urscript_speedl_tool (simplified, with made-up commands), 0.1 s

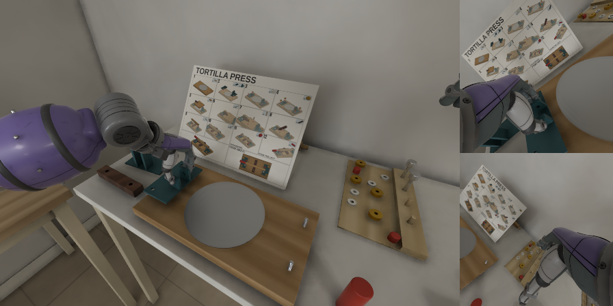R 276 101 203, 0 100 0, 25 0 97, 96, tips 15 -12 123, 21 106 124, 4 106 125, -13 107 122. L -127 358 398, -6 100 2, -50 -1 -87, 40, tips 15 -19 124, 24 -73 125, 6 -74 125, -11 -43 55. Base. Camera 447, 0 59 81, 100 0 0

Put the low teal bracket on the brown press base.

right: speedl(in_tool([0.000, 0.000, 0.000, 0.00, 0.00, 0.00]), a=5)
right: rq_move(0)
right: set_thumb([0.000, 0.000, 0.000])
right: set_index([0.000, 0.000, 0.000])
right: set_middle([0.000, 0.000, 0.000])
right: set_ring([0.000, 0.000, 0.000])
left: speedl(in_tool([0.001, -0.001, 0.023, 0.00, 0.00, 0.00]), a=5)
left: rq_move(188)
left: set_thumb([0.000, 0.000, 0.000])
left: set_index([0.000, 0.000, 0.000])
left: set_middle([0.000, 0.000, 0.000])
left: set_ring([0.000, 0.000, 0.000])
set_base([0.000, 0.000, 0.00])
